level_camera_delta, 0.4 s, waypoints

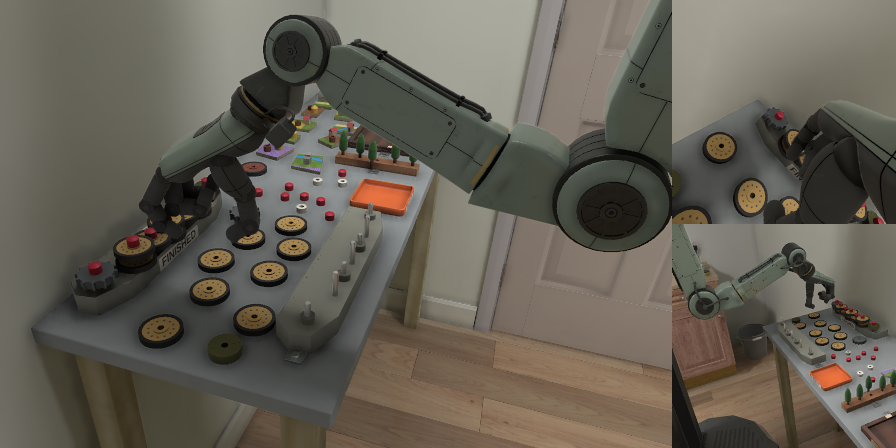R -154 369 590, 0 100 0, -100 0 6, 35, tips 21 19 135, 20 93 137, 8 52 90, -14 49 79. Base. Camera 1198, 2 51 86, 100 -3 0

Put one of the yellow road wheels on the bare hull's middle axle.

R500582500500500500499t500501498i500500499m500500500r500500500
